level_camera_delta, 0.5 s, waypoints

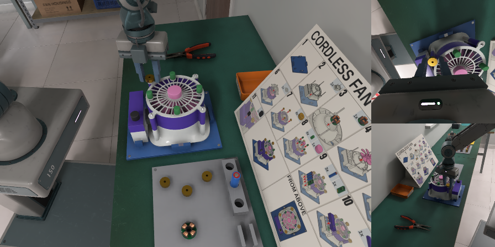R -115 419 494, 0 100 0, 99 0 -13, 31. Camera 542, -4 78 62, 100 5 0

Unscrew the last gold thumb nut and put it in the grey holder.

R500500500500637500500
